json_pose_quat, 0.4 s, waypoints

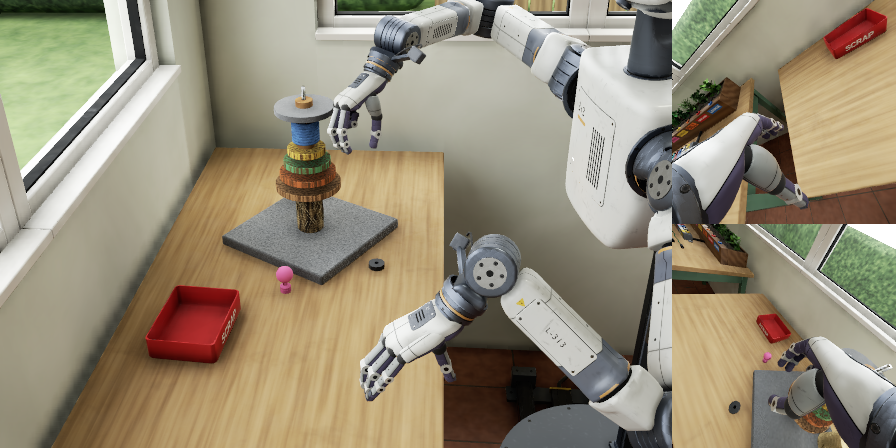R 494 -244 268, -1 23 -97, 93 36 7, 45, tips 15 17 124, 24 76 125, 7 76 125, -10 40 66, -22 39 59. L 492 320 161, 0 0 -100, -100 0 0, 96, tips 15 12 123, 21 -106 124, 4 -106 125, -13 -107 122, -28 -104 102. Base. Camera 658 1204 958, -7 -86 -51, -99 10 -3
{"right": {"position": [0.494, -0.244, 0.268], "rotation": [0.069, -0.560, -0.821, -0.090], "gripper": 0.045, "thumb": [0.015, 0.017, 0.124], "index": [0.024, 0.076, 0.125], "middle": [0.007, 0.076, 0.125], "ring": [-0.010, 0.040, 0.066], "little": [-0.022, 0.039, 0.059]}, "left": {"position": [0.492, 0.320, 0.161], "rotation": [0.000, -0.707, 0.707, 0.000], "gripper": 0.096, "thumb": [0.015, 0.012, 0.123], "index": [0.021, -0.106, 0.124], "middle": [0.004, -0.106, 0.125], "ring": [-0.013, -0.107, 0.122], "little": [-0.028, -0.104, 0.102]}, "base": [0.000, 0.000, 0.000]}

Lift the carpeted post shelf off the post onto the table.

{"right": {"position": [0.538, -0.315, 0.380], "rotation": [0.122, -0.698, -0.689, -0.153], "gripper": 0.070, "thumb": [0.015, 0.004, 0.124], "index": [0.024, 0.090, 0.125], "middle": [0.007, 0.090, 0.125], "little": [-0.021, 0.039, 0.059]}, "left": {"position": [0.492, 0.320, 0.162]}}
